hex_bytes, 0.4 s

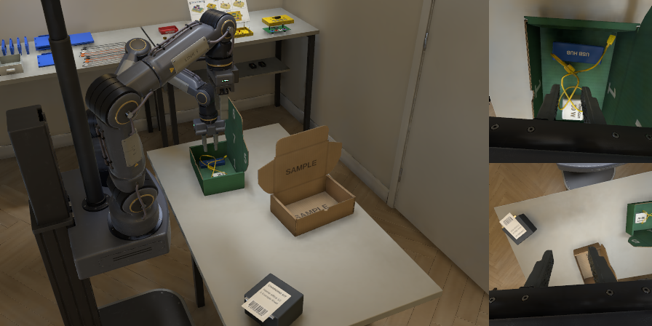R -71 584 1146, -1 100 0, -26 0 96, 49. L -148 973 1596, -1 100 0, 96 0 27, 30. Base. Camera 1085, -1 55 84, 100 2 0

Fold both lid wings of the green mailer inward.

80C8077FC8008008008E28057F87FE800800800BAE64BB247DE
